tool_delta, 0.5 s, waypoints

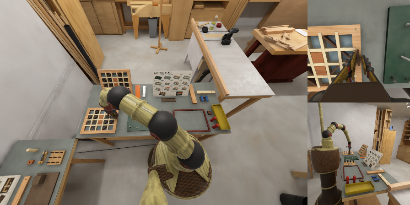R -384 980 405, 0 100 1, 100 0 4, 20. Base. Camera 1890, 1 87 50, 100 -1 0

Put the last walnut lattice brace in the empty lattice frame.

R500499498500500499499 B500501500
